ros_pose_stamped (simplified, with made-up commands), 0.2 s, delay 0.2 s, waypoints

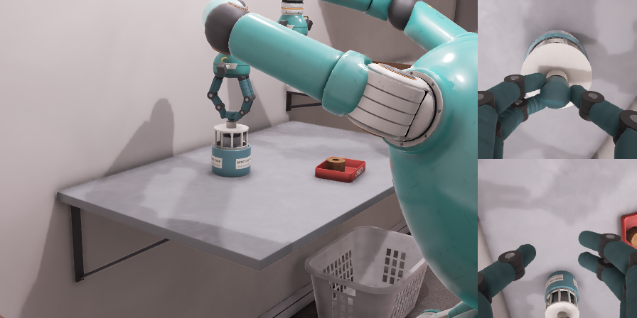R 593 -216 954, 1 0 -100, -100 1 -1, 41, tips 0 -30 145, 12 28 147, -12 28 147. L 598 17 879, 0 -1 -100, 95 31 0, 19, tips 0 18 144, 12 -18 145, -12 -17 146. Base. Camera -360 1195 1206, 60 -75 -28, -78 -62 2
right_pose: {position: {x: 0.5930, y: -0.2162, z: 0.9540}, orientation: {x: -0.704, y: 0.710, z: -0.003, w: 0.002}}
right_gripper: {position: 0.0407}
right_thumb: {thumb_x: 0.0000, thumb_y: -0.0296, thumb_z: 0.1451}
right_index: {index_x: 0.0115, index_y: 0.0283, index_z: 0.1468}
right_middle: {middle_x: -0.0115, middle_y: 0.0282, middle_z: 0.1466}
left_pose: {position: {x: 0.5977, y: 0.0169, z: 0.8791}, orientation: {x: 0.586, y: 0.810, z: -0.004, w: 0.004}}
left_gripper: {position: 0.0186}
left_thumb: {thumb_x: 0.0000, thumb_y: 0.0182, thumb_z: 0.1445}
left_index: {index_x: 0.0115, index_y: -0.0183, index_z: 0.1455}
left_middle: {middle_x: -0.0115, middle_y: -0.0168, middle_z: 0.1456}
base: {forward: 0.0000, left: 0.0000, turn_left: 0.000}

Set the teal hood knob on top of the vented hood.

right_pose: {position: {x: 0.5935, y: -0.2161, z: 0.9540}, orientation: {x: -0.704, y: 0.711, z: -0.007, w: 0.001}}
right_thumb: {thumb_x: 0.0000, thumb_y: -0.0297, thumb_z: 0.1451}
right_middle: {middle_x: -0.0115, middle_y: 0.0291, middle_z: 0.1462}
left_pose: {position: {x: 0.5964, y: 0.0168, z: 0.8762}, orientation: {x: 0.883, y: 0.469, z: -0.004, w: 0.002}}
left_gripper: {position: 0.0039}
left_thumb: {thumb_x: 0.0000, thumb_y: -0.0056, thumb_z: 0.1336}
left_index: {index_x: 0.0115, index_y: 0.0010, index_z: 0.1380}
left_middle: {middle_x: -0.0115, middle_y: 0.0001, middle_z: 0.1387}
base: {forward: -0.0002, left: -0.0002, turn_left: 0.000}
